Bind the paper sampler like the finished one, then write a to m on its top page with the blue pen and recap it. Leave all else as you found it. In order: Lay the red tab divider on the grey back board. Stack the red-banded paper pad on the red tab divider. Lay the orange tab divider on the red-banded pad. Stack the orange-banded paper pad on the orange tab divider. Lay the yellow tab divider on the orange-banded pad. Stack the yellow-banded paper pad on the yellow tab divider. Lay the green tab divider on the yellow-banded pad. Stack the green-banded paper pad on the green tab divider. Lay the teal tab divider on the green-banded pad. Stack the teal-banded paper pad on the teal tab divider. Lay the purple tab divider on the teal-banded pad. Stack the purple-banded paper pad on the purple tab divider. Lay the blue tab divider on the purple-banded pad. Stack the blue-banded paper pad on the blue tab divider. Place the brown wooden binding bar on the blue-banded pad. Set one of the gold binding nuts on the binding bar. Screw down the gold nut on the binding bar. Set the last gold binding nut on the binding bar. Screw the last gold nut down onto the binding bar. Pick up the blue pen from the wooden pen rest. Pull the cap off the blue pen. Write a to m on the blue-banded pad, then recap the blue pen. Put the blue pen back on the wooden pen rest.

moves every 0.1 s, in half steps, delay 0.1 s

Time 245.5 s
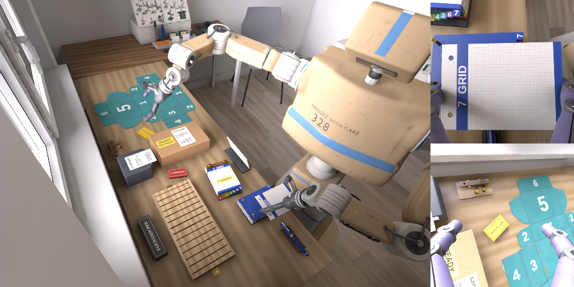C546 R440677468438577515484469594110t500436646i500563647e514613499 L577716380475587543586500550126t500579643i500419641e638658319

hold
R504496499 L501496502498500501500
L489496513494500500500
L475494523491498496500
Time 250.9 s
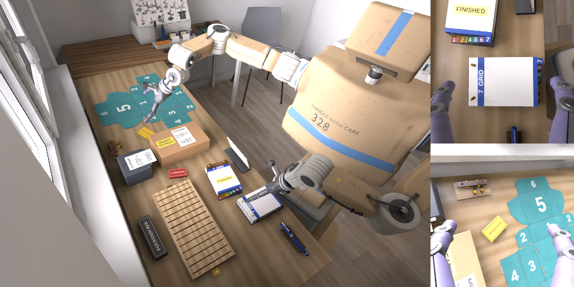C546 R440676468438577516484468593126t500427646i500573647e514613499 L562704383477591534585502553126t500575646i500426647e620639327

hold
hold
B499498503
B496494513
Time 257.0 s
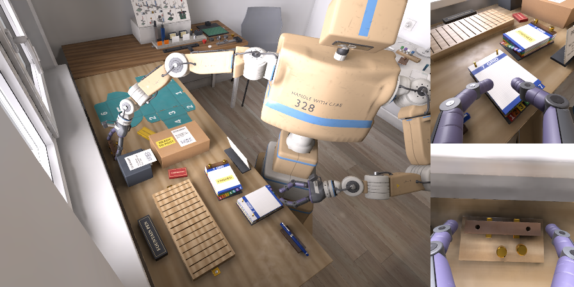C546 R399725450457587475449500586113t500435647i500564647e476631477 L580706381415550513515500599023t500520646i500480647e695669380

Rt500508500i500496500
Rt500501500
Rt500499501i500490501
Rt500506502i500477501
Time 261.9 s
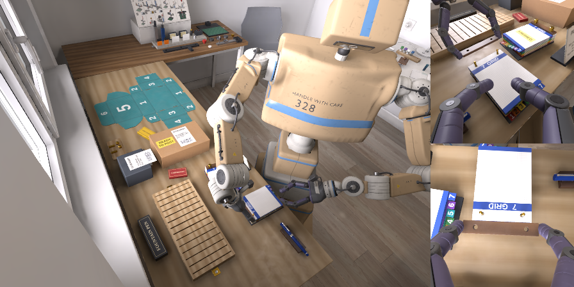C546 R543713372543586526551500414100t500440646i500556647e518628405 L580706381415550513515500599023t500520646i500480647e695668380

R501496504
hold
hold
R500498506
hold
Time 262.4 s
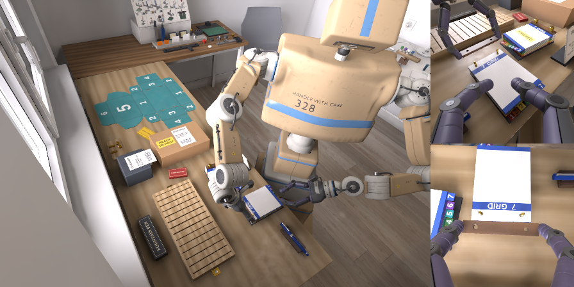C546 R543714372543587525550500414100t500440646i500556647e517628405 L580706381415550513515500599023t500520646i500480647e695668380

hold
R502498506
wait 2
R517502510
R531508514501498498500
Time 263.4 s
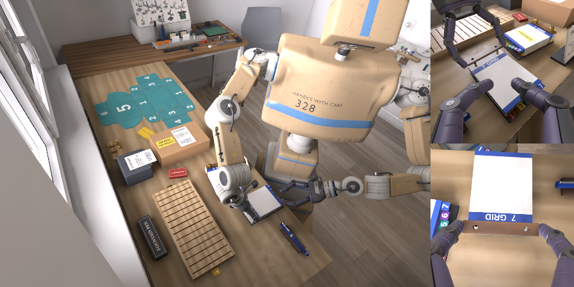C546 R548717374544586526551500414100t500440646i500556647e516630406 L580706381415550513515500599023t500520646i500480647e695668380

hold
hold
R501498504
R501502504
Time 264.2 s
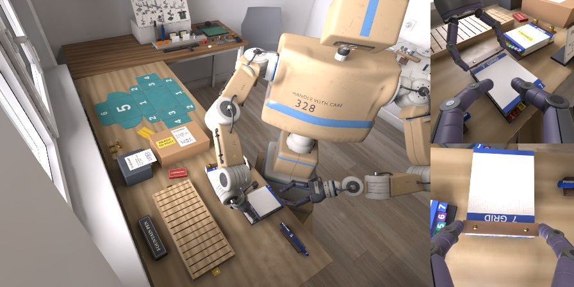C546 R548719374544586526551500414100t500439646i500556647e517632406 L580706381415550513515500599023t500520646i500480647e695668380

R501496504
hold
hold
hold
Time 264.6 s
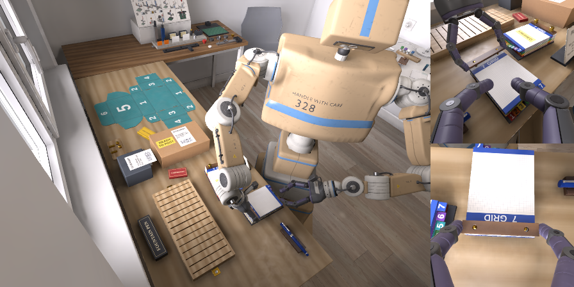C546 R548719374544586526551500414100t500439646i500556647e517632406 L580706381415550513515500599023t500520646i500480647e695668380

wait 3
R502498506
R502502506t500509501i500488500
R502504506
R501506504t500508501
R501508504i500488501
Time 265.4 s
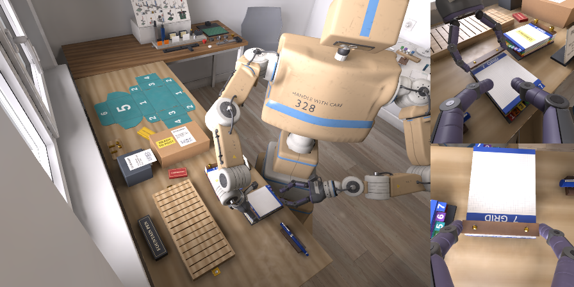C546 R548720375544586526551500414100t500439646i500556646e517632406 L580706381415550513515500599023t500520646i500480647e695668380

R501508504t500507501i500490501
R501508502499500502500t500503501i500494501
R501508504t500504501
R501494504500500500500i500493501
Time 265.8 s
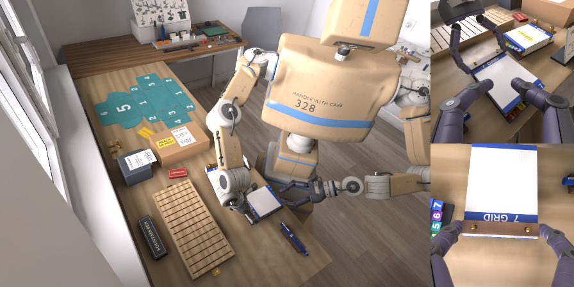C546 R548722374544586526551500414101t500439646i500556646e518633406 L580706381415550513515500599023t500520646i500480647e695668380

Rt500506501
hold
Rt500505501
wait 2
Rt500503500i500496500
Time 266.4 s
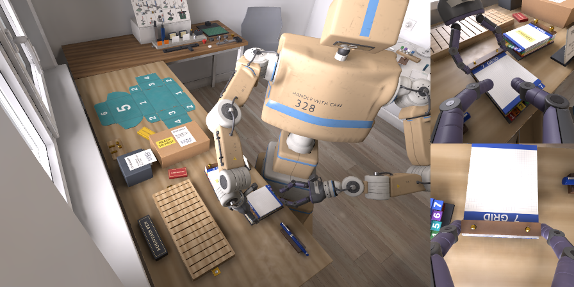C546 R548721374544586526551500414102t500439646i500557646e518633406 L580706381415550513515500599023t500520646i500480647e695668380

Rt500501500i500499500
Rt500498500i500502500
Rt500496500i500504500
Rt500494500i500507500
Rt500497500
Rt500501500
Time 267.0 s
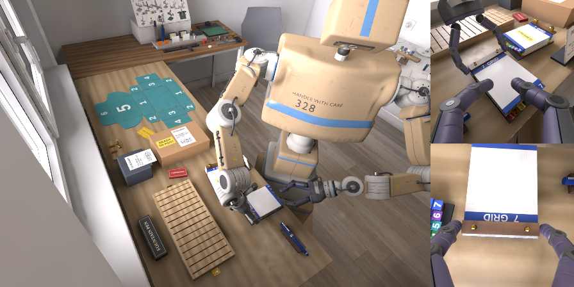C546 R548721374544586526551500414109t500435646i500561646e518633406 L580706381415550513515500599023t500520646i500480647e695668380

Rt500502500i500501500
R501492504
R501480504
R501464504t500510500i500489500
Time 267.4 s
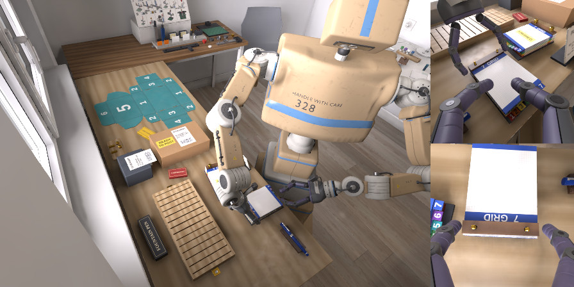C546 R548720374544586526551500414113t500435646i500564646e517633406 L580706381415550513515500599023t500520646i500480647e695668380

R500448506499500498500t500512500i500487500
R489448511494504487500i500487500
R467460522483510463500t500506500i500487500
R445474532470512446500t500504500i500487500e382524606
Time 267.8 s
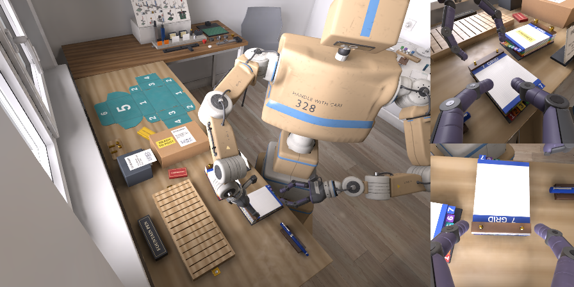C546 R545710376555581519547488413086t500447646i500550646e503629414 L580706381414550513515500599023t500520646i500480647e695668380

R428478541455510444500t500504500i500487500e384528628
R422476549445504451500t500506500i500488500
R418474554434498464500t500508500i500488500
R420476556430494480500t500509500i500488500
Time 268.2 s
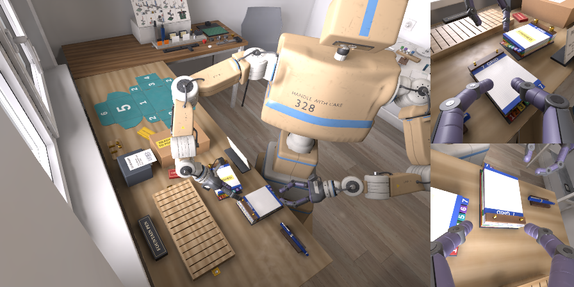C546 R531706383579561494535447422068t500452646i500537646e485633435 L580706381415550513515500599023t500520646i500480647e695668380

R417476559428490493500t500509500i500488500
R416478557427488506500t500511500i500488500
R414480557428486516500t500512500i500490500
R414482557432486525500t500512500i500496500
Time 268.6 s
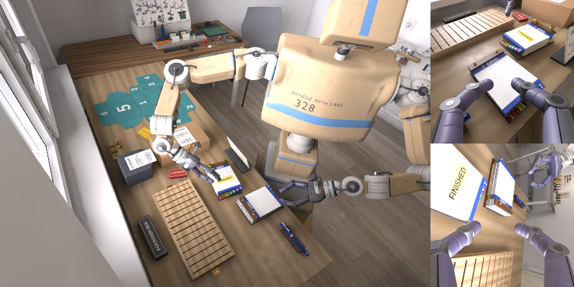C546 R512701394582549470538415464042t500464646i500523646e477632460 L580706381415550513515500599023t500520646i500480647e695668380

R412480556435486535500t500512500i500497500
R407478555439484542500t500503500
R404478552447482548500t500504498i500490497
R398480551453484557500t500503500i500499500
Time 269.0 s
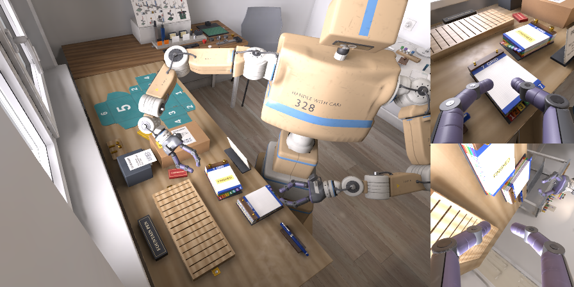C546 R489696407571553453566426515026t500475646i500518646e476626479 L580706381415550513515500599023t500520646i500480647e695668380

R392480553463484562500t500508498i500492497
R388482554473482566500t500500501i500504502
R388486552486480568500t500501500i500499500
R386490553497480569500t500505499i500493498
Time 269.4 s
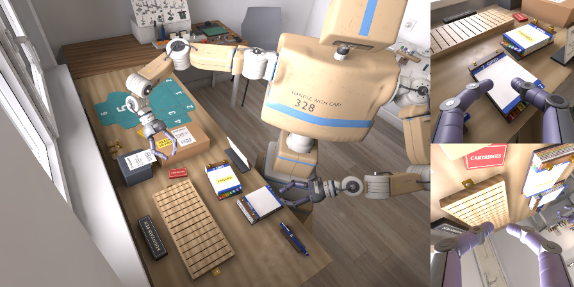C546 R467694417550568447586464535019t500480645i500515645e476624484 L580706381415550513515500599023t500520646i500480647e695668380

R390492553507478571500t500501500i500501500
R393496555514474571500t500501501i500505502
R399498553521470569500i500507502
R408506551528468565500
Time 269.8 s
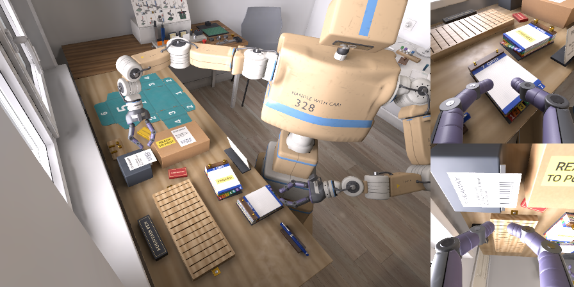C546 R441694429518588456586507551018t500481646i500516646e476622484 L580706381415550513515500599023t500520646i500480647e695668380

R416514548534464561500
R424524546534462555500
R430532547537456552500
R438538544539452549500
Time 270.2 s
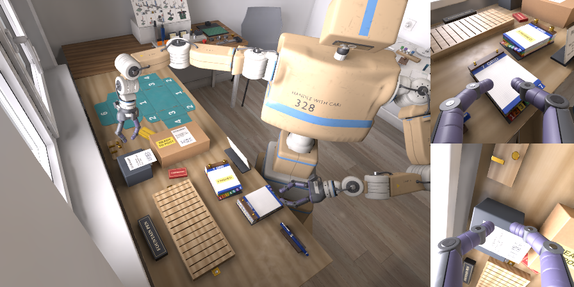C546 R422699440487597478561525575020t500481646i500518646e476622483 L580706381415550513515500599023t500520646i500480647e695668380

R445546542540450547500
R455550540538450541500
R461554540539448537500
R470550533536454532500
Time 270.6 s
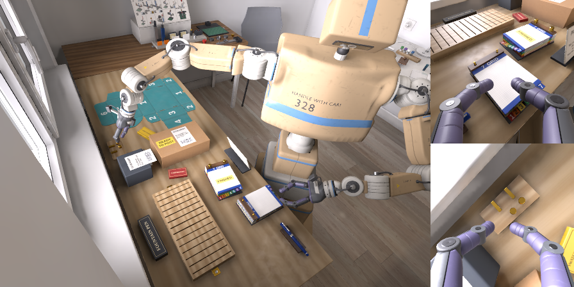C546 R410710450461592496521513597020t500481646i500518646e476623484 L580706381415550513515500599023t500520646i500480647e695668380

R486542518522470519500
R497532505508486508500
hold
R502502499
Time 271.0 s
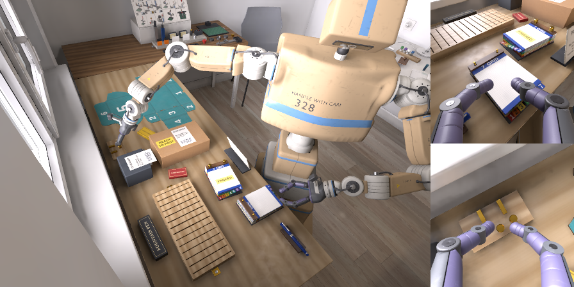C546 R406718454451587501501500600020t500481646i500518646e476626483 L580706381415550513515500599023t500520646i500480647e695668380

hold
hold
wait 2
R504494499
R503494497
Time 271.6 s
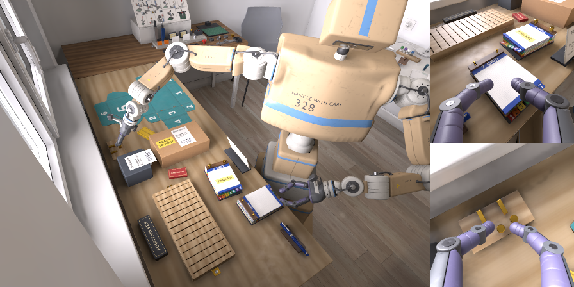C546 R406719454451587501501500600020t500481646i500518646e476626483 L580706381415550513515500599023t500520646i500480647e695668380

hold
hold
hold
R503508503501496502500
R503520503501494502500
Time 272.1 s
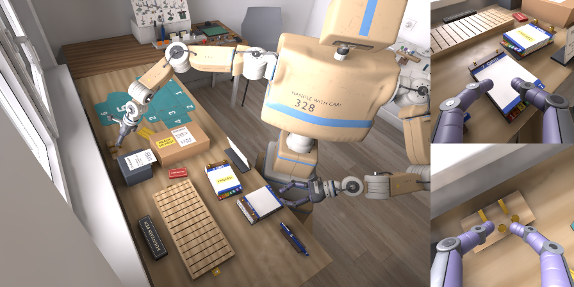C546 R406718453451587501501500600020t500481646i500518646e476626482 L580706381415550513515500599023t500520646i500480647e695668380

R502524501500494500500
R502522501
R503516503498498501500
R504508501
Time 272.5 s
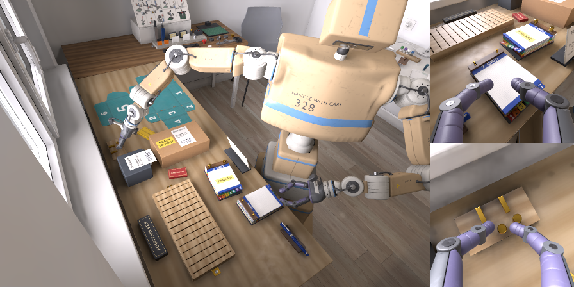C546 R406724453451587499498500600020t500481646i500518646e476628481 L580706381415550513515500599023t500520646i500480647e695668380

R502502501
R502498501t500505500i500496500
Rt500505500
Rt500506500i500496500
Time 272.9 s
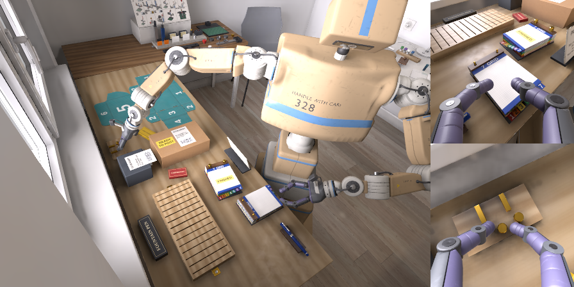C546 R406726453450587498497501600019t500482646i500518646e476629480 L580706381415550513515500599023t500520646i500480647e695668380

Rt500505500i500495500
Rt500502499i500498499
Rt500506497i500491496
Rt500510495i500485493
Rt500508497i500489496
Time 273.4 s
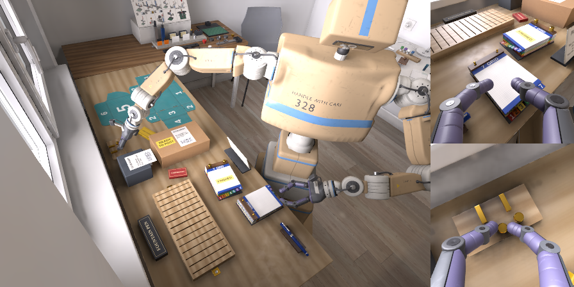C546 R406726453450587498497501600011t500487646i500514646e476629480 L580706381415550513515500599023t500520646i500480647e695668380

Rt500505498i500494498
hold
R502494501 L499502502
R502482501 L474528505
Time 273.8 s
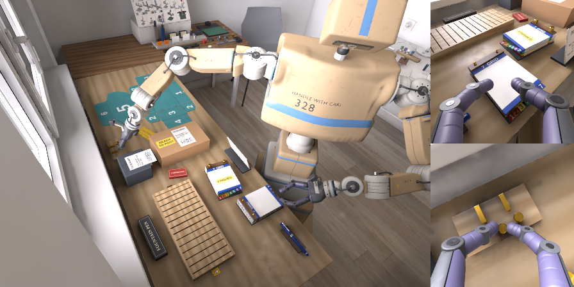C546 R406726453450587498497501600010t500487646i500513646e476629480 L580706381415550513515500599023t500520646i500480647e695668380

R502466499 L454554507
R505448495502498501500 L467550507
R508430485503498503500 L490532503
R520418459505492509500i500492497 L502516501
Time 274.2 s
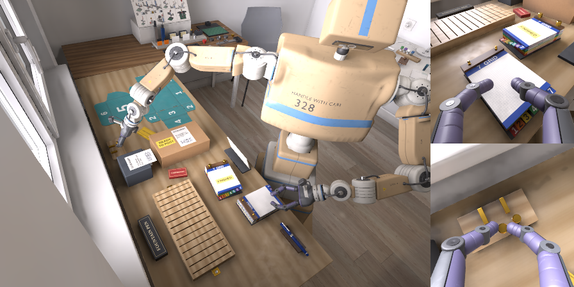C546 R406719453450587498496500600010t500487646i500514646e476626484 L573715382415550513515500599023t500520646i500480647e688672382

R531414433508486514500t500506498i500491497
R547420414511478518500t500507497i500489496
R559430407510474520500t500509497i500487495
R576444408505468519500t500510496i500486494 L502498501
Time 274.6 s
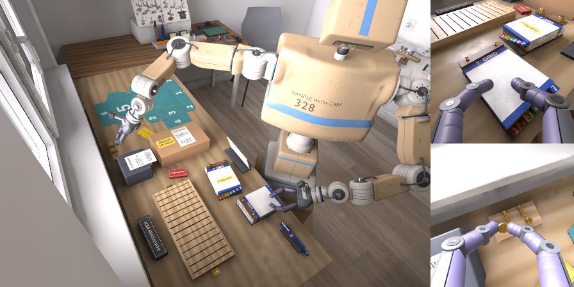C546 R412702440442581497486494599009t500487646i500513646e477623487 L573717382415550513515500599023t500520646i500480647e687673383

R591456410501462518500t500511495i500484493
R606468419499460517500
R613480429497458513500
R620492438498454509500
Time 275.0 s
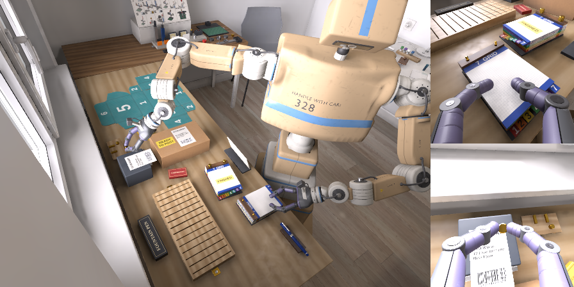C546 R431692420434572482462488592009t500488645i500513646e476622485 L573717382415550513515500599023t500520646i500480647e687673383

R626502444501452504500
R627514448504452499500
R623524449505454495500
R620534448506454492500
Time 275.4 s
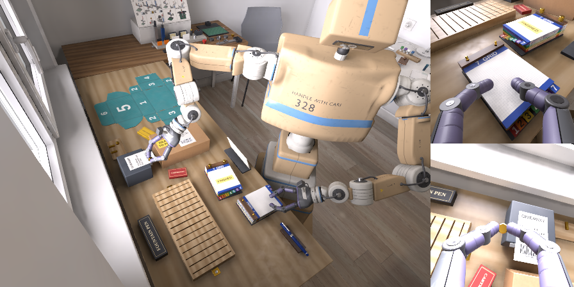C546 R457692407441570460434485573008t500488645i500513646e476623482 L573717382415550513515500599023t500520646i500480647e687673383

R619538444507456490500e495514445
R617538442509456489500
R615534443509456489500
R620534446509456489500
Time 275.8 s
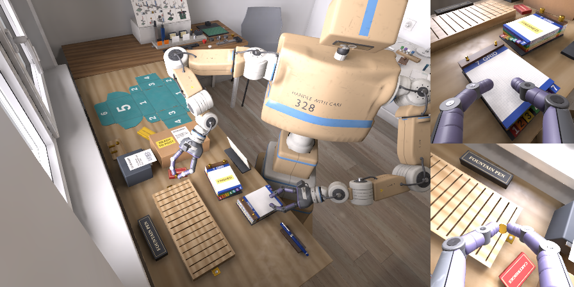C546 R483701395460575447413486547008t500488645i500513646e475627471 L573717382415550513515500599023t500520646i500480647e687673383

R622528445509456489500
R621520450509456489500
R626514452509456489500e521512417
R629510456507454490500
